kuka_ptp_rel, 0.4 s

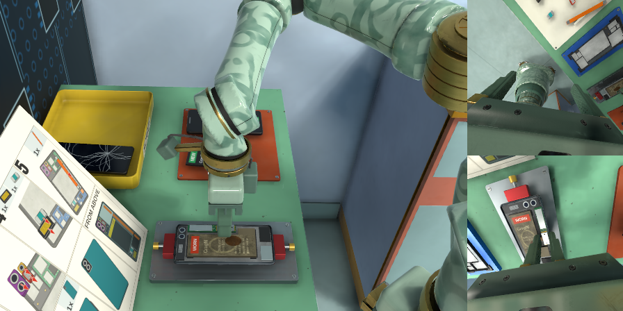R joints 90 90 -92 129 109 -89 100, 368 -383 39, 4 7 -100, -57 -82 -8, 17. L joints 113 7 -88 102 138 -111 131, 410 -36 179, 0 0 -100, 0 -100 0, 110. Torso joints 237. Base. Camera 648 -7 612, -45 -58 -67, -81 58 4

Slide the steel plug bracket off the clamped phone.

R: PTP_REL {A1 -0.24, A2 -0.10, A3 -0.14, A4 -0.16, A5 -0.65, A6 0.63, A7 -0.25}
R: GRIP(10.1)
L: PTP_REL {A1 -0.02, A2 -0.07, A3 -0.01, A4 -0.18, A5 0.03, A6 -0.05, A7 -0.08}
